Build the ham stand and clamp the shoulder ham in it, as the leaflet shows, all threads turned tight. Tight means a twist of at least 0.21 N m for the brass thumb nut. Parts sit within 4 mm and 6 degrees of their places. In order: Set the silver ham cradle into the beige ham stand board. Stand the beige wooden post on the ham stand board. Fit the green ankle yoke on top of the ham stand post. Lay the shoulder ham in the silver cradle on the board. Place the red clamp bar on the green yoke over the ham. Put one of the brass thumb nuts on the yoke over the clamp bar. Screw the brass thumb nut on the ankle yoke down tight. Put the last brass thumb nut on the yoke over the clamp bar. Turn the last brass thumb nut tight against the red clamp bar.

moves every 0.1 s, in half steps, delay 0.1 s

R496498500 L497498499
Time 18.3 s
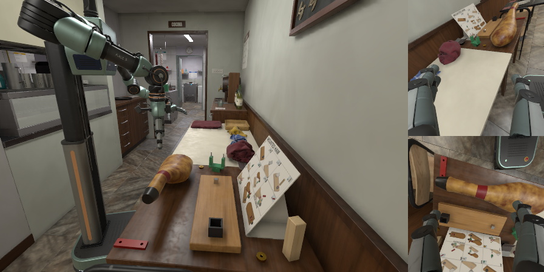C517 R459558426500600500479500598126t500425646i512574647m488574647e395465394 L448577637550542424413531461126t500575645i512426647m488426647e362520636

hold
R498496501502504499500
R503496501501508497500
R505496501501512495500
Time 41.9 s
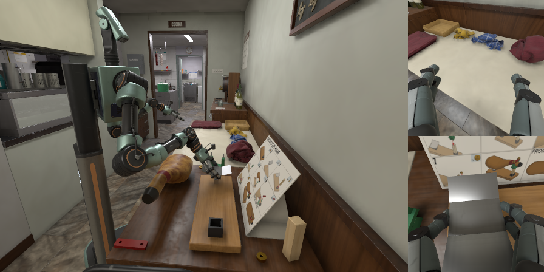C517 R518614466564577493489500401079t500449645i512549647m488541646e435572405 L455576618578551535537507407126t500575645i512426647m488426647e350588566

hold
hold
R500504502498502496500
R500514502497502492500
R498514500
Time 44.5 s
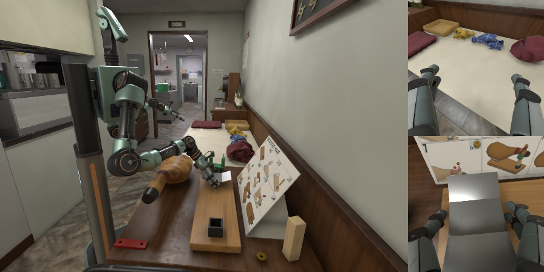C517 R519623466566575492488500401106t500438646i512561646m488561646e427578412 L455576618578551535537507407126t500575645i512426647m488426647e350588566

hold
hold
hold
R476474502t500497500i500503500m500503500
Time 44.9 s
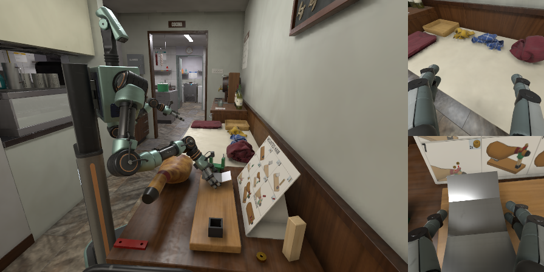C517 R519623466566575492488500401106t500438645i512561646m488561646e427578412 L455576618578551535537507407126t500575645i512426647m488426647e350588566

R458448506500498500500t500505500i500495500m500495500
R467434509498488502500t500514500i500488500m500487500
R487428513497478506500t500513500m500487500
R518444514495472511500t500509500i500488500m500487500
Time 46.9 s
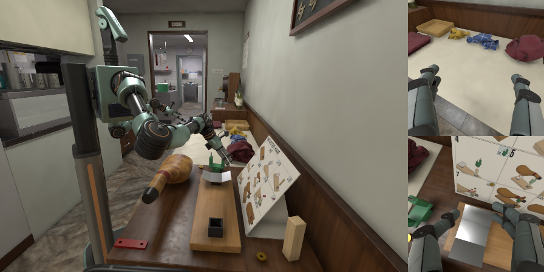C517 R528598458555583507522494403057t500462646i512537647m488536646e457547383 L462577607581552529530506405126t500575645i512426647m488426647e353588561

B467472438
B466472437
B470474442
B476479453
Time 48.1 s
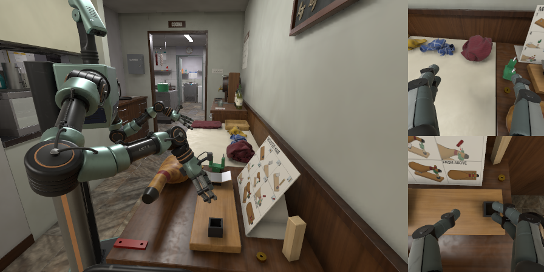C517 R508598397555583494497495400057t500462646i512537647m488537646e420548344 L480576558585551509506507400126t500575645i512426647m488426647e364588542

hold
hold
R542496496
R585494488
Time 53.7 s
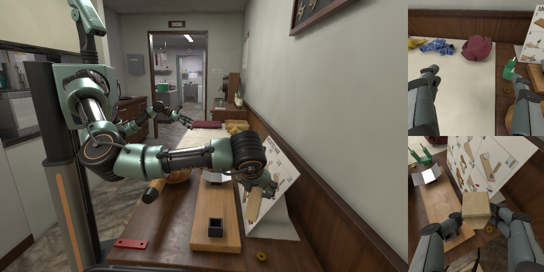C517 R541580378530575559587504451029t500477645i512524646m488524646e445544353 L480576558585551509506507400126t500575645i512426647m488426647e364588542

hold
hold
R496496502
hold
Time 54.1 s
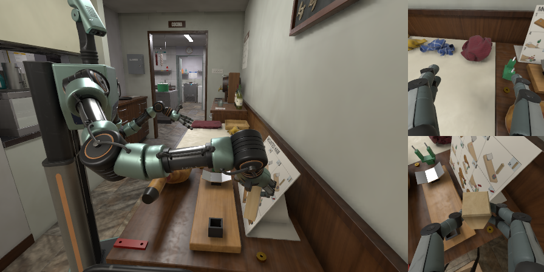C517 R541580378529575560588504452029t500477645i512524646m488524646e446544354 L480576558585551509506507400126t500575645i512426647m488426647e364588542

B496502500
B485507501
B473513502
B468516502
B474513501
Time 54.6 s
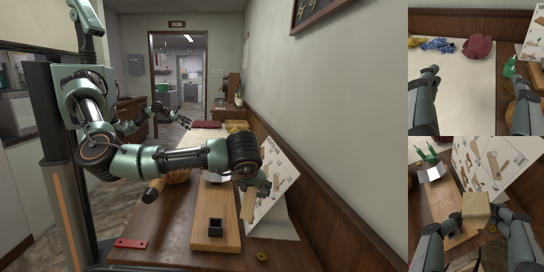C517 R534581380528575560588505453029t500477645i512524646m488524646e435544355 L472576559585552509506507400126t500575645i512426647m488426647e352588544

B487507500
hold
hold
hold
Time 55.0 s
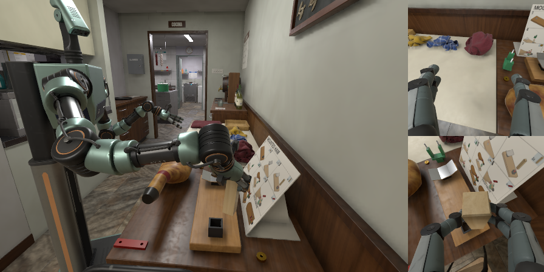C517 R526580381529575560588504453029t500477645i512524646m488524646e432545357 L464576561585551509506507400126t500575645i512426647m488426647e349588544

hold
hold
hold
hold
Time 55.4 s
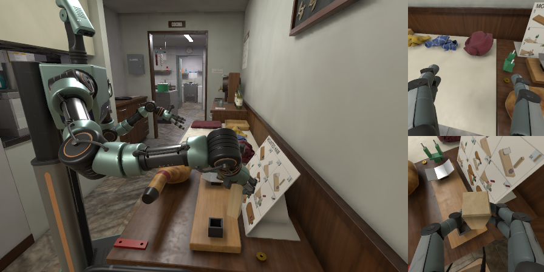C517 R527580381529575560588504453029t500477645i512524646m488524646e432544356 L465575561585551509506507400126t500575645i512426647m488426647e349588544

hold
hold
R467502506505480496500
R434508509509460491500
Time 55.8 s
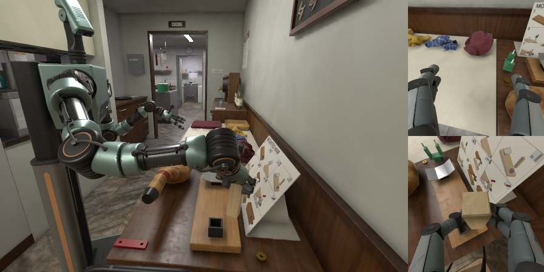C517 R527581381528575561589504455029t500477645i512524646m488524646e431544355 L466576561585552509506507400126t500575645i512426647m488426647e349588544

R430514509511454491500
R440520509510456493500
R464530507509466496500
R485532506505478498500
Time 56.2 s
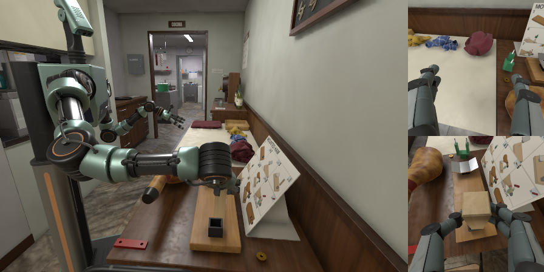C517 R513585383510568572599501486029t500477645i512524646m488524646e430546355 L465576560585551509506507400126t500575645i512426647m488426647e349588544

R493524505
R496512502
hold
R496498500
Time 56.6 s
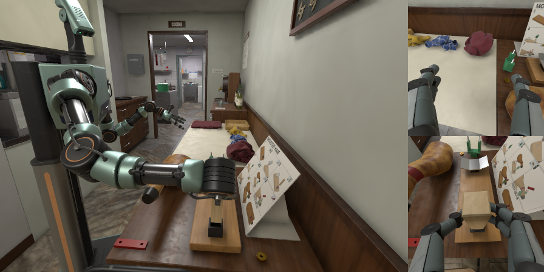C517 R513590384505567574600500493029t500477645i512524646m488524646e432548358 L466576561585551509506507400126t500575645i512426647m488426647e349588544

hold
hold
R497504503501500497500
R495512504500500496500
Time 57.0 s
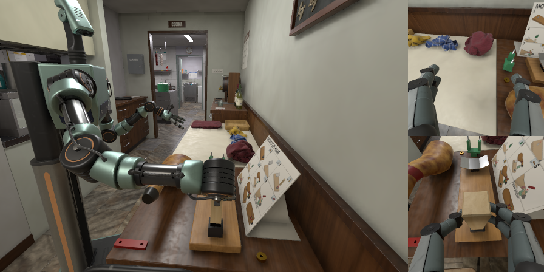C517 R513590384506567574600500492029t500477645i512524646m488524646e431548358 L466576561585551509506507400126t500575645i512426647m488426647e349588544

R495514502
R496510500
R496510502
R496508502
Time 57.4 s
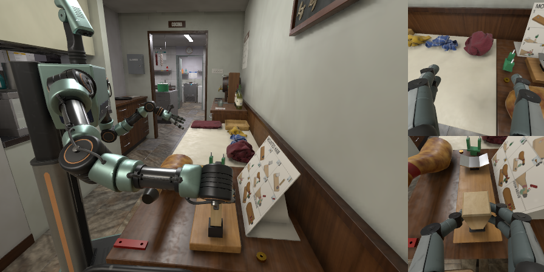C517 R512594384507567574600498492029t500477645i512524646m488524646e431549358 L465576561585551509506507400126t500575645i512426647m488426647e349588544

R496504502
hold
hold
hold
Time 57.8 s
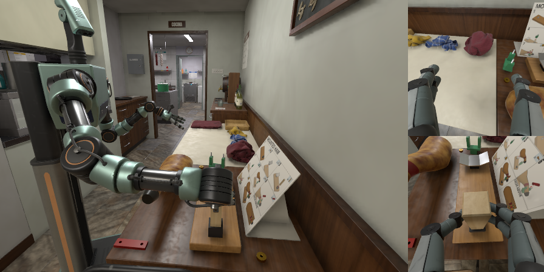C517 R512595384507567574600498492029t500477645i512524646m488524646e431550359 L466576561585551509506507400126t500575645i512426647m488426647e349588544

R498510501
R498526501
R498532501
R498528501
R496518502
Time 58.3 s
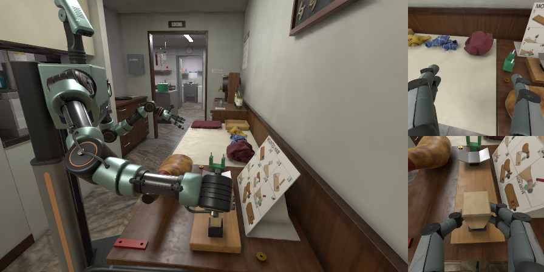C517 R512601384507567574600499493029t500477645i512524646m488524646e432552362 L466576561585551509506507400126t500575645i512426647m488426647e349588544

R496508502t500523491i500480493m500481494
R496502502t500508498i500493499m500493499
Rt500499500i500501500m500501500
Rt500498500i500502500m500502500
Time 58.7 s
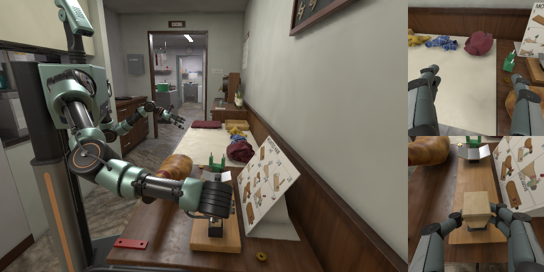C517 R512603384507567574600498492031t500477645i512525647m488524646e432553362 L465576561585551509506507400126t500575645i512426647m488426647e349588544

Rt500497500i500503500m500503500
Rt500496500i500504500m500504500
Rt500490500i500508500m500508500
R496498502t500492500i500507500m500506500
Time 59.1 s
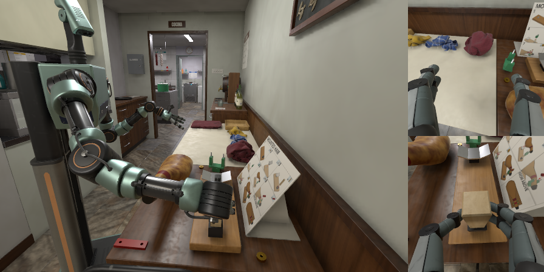C517 R512604384507567574600499492038t500473645i512528647m488528646e432553362 L466576561585551509506507400126t500575645i512426647m488426647e349588544

Rt500498500i500501500m500501500
R496484486t500495500i500505500m500505500
R495462463t500499500i500501500m500501500
R493450468t500490500i500509500m500510500
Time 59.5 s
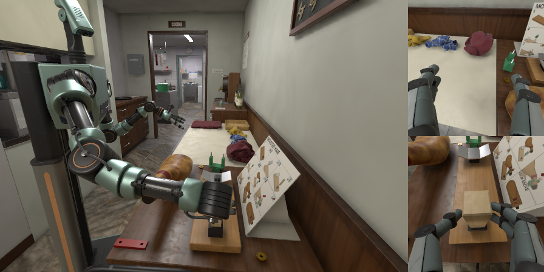C517 R512602382507567574600498492050t500466645i512534647m488533647e432551361 L466576561585551509506507400126t500575645i512426647m488426647e349588544

R493450499t500483500i500516500m500516500
R495464544t500476500i500524500m500524500
R499482581502502499500t500475500i500526500m500525500
R501496600502504499500m500518499
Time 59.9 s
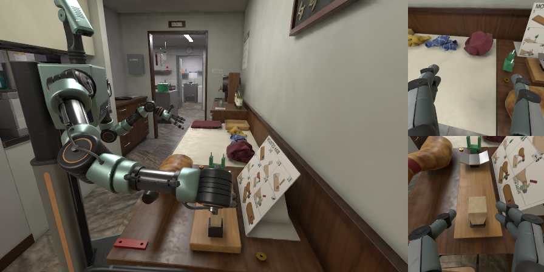C517 R511593385507567574600498492088t500447646i512552647m488552647e429550357 L465576560585551509506507400126t500575645i512426647m488426647e349588544

R501502602504506498500t500490500i500510499m500510499
R500504605506508499500
R499506601504508500500m500502500
R500506598504508498500
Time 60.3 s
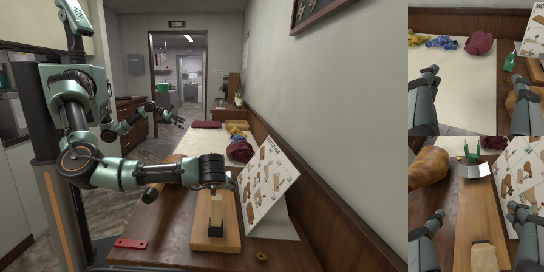C517 R512594407511565575599499487115t500433646i512566647m488565646e426557361 L466576561585551509506507400126t500575645i512426647m488426647e349588544

R501508600505508498500
R501510602506508499500
R502510604504508500500
R503510601504508500500
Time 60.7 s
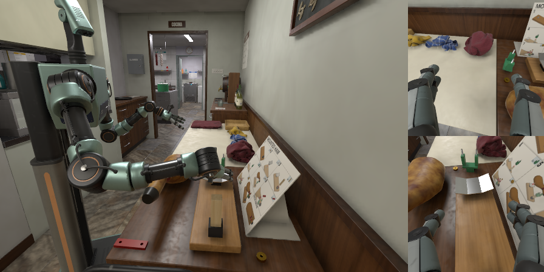C517 R513597430515562577598499481116t500433646i512566647m488566646e426568373 L465576561585551509506507400126t500575645i512426647m488426647e349588544

R503510601504508498500
R502512598504506498500
R501512602504506500500
R502512600504508500500
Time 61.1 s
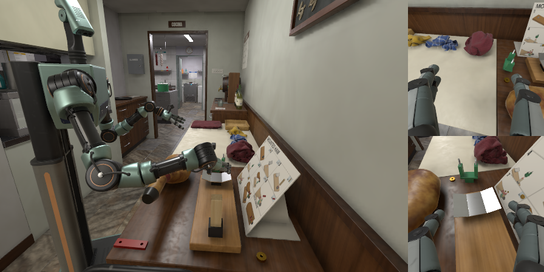C517 R514600452520560578597499476116t500433646i512566647m488566646e426577390 L465576561585551509506507400126t500575645i512426647m488426647e349588544

R504514599504508498500
R504516599502506499500
R504516599502504499500
R505518601
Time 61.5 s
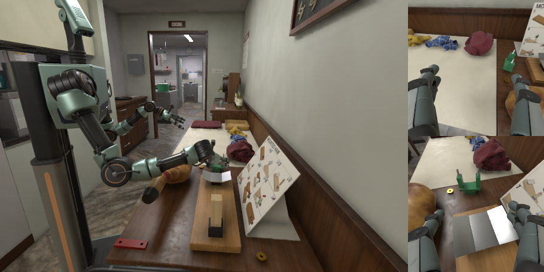C517 R516604474523558578596500471116t500433646i512566647m488566646e426581410 L465576561585551509506507400126t500575645i512426647m488426647e349588544

R505520596
R505520590
R505520581
R505518561
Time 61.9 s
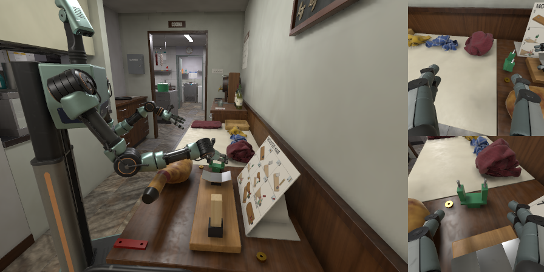C517 R517609495524557578596500471116t500433646i512566647m488566646e428579427 L465576561585551509506507400126t500575645i512426647m488426647e349588544

R505512537
R502508519
R500502504
hold
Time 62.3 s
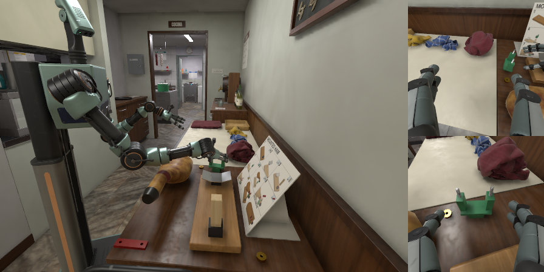C517 R518612503524557578596500471116t500433646i512566647m488566646e429577431 L465576561585551509506507400126t500575645i512426647m488426647e349588544

hold
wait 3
R498498496
hold
hold
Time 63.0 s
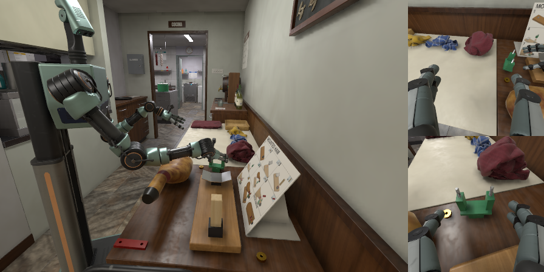C517 R518612503524557578596500471116t500433646i512566647m488566646e429577430 L465576561585551509506507400126t500575645i512426647m488426647e349588544

R499502503
R505514522501500502500
R510526542501502502500t500505500i500496500m500495500
R510526543t500506500i500495500
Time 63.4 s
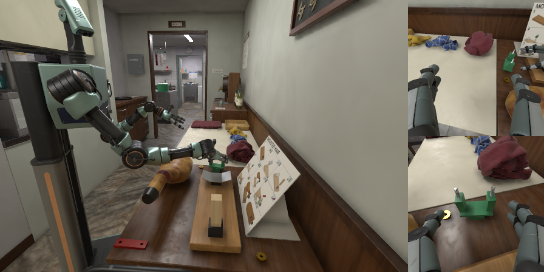C517 R520615507524557578596501470115t500434646i512565647m488565646e431575434 L465576561585551509506507400126t500575645i512426647m488426647e349588544

R508522534i500495500m500495500
R508518527i500497500m500497500
R506516524t500505500i500494500m500494500
R504510518t500508500i500488500m500488500
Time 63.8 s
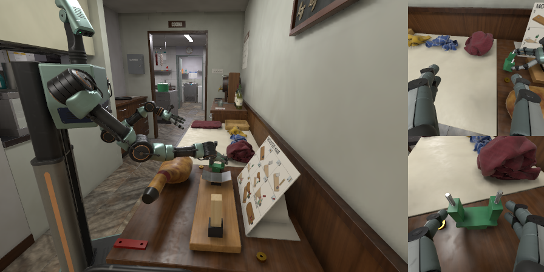C517 R522620514524557578595501470103t500439646i512560647m488560646e435571438 L465576561585551509506507400126t500575645i512426647m488426647e349588544

R501504508t500509500i500488500m500488500
Rt500508500i500488500m500488500
Rt500501501i500497501m500496501
Rt500515501i500487501m500487501
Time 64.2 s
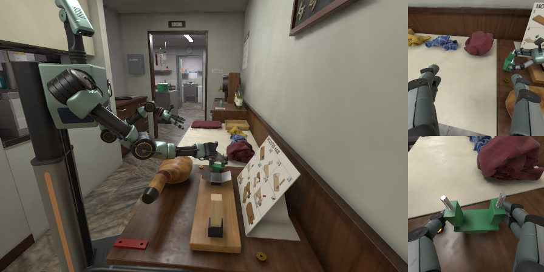C517 R522621515524557578595500470090t500444646i512551647m488551646e436569439 L465576561585551509506507400126t500575645i512426647m488426647e349588544

Rt500530499i500478499m500477499
R497494499t500535497i500474498m500474498
R497472497t500537496i500471497m500471497
R498446490t500537495m500470497
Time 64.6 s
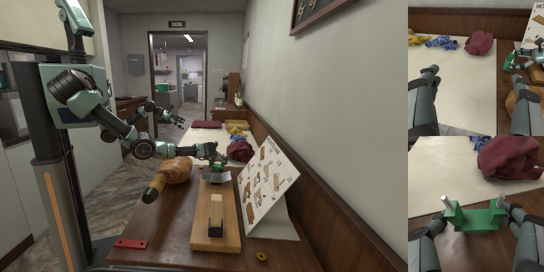C517 R522619515524558578595501470088t500446646i512551647m488551647e435570439 L466576561585551509506507400126t500575645i512426647m488426647e349588544

R497428464502498499500t500536495
R495424434502496499500
R491432416502496499500
R493442409500494500500
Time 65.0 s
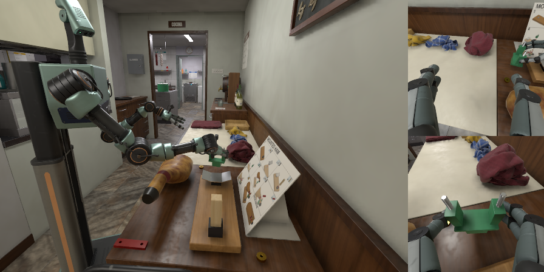C517 R521604503523557579596500472087t500446646i512551647m488551647e432575431 L465576561585551509506507400126t500575645i512426647m488426647e349588544

R494448407500494500500
R493448405502494499500
R492454403500494500500
R492454403500494500500
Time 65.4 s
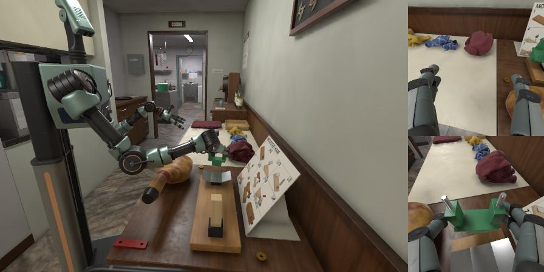C517 R520594483520558579597500476087t500446646i512551647m488551647e433577415 L466576561585551509506507400126t500575645i512426647m488426647e349588544

R492456403
R492458403502496499500
R492460403500494500500
R492460403500494500500
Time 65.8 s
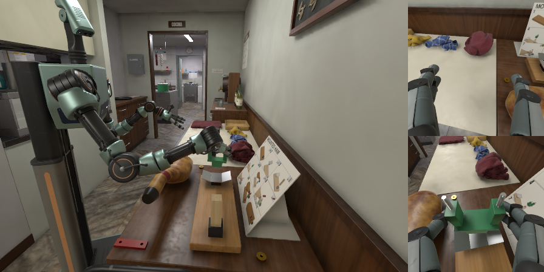C517 R518586461517557580598500479087t500446646i512551647m488551647e434573395 L465576561585551509506507400126t500575645i512426647m488426647e349588544

R493462405500494500500
R491462401500494500500
R490464404
R490466404500496500500
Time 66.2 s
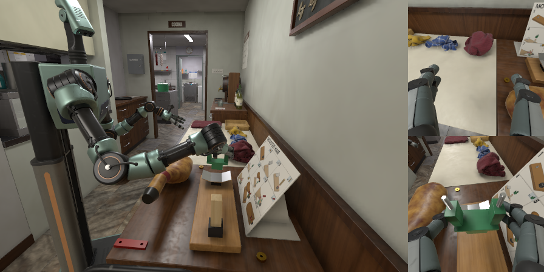C517 R517578439514557581599501483087t500446646i512551647m488551647e433564376 L466576561585551509506507400126t500575645i512426647m488426647e349588544

R491466401500494500500
R491468401500494500500
R491470401500494500500
R491472401500494500500
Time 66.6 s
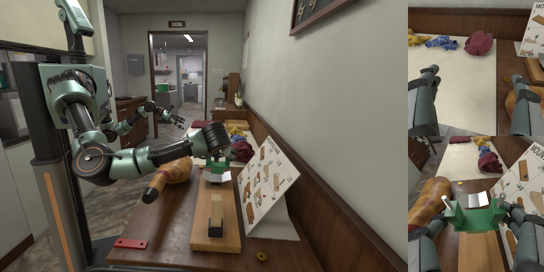C517 R516572417510557581599501487087t500446646i512551647m488551647e432553362 L466576561585551509506507400126t500575645i512426647m488426647e349588544

R490472399500494500500
R490476397
R489482400500496500500
R490492404500494500500
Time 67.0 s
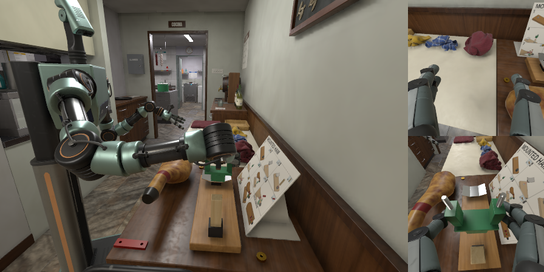C517 R514568395507557582600501490087t500446646i512551647m488551647e431543355 L466576560585551509506507400126t500575645i512426647m488426647e349588544

R494510426
R494528457500496500500
R495526483
R497516497497500499500
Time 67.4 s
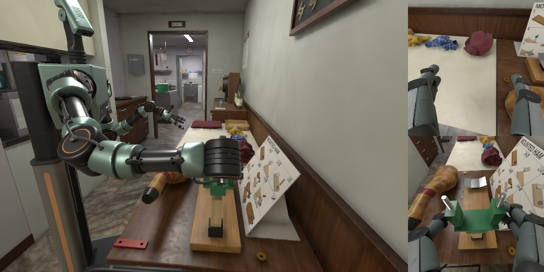C517 R514572383505556582600501494087t500446646i512551647m488551647e434542356 L466576560585551509506507400126t500575645i512426647m488426647e349588544

R496506502
hold
hold
hold
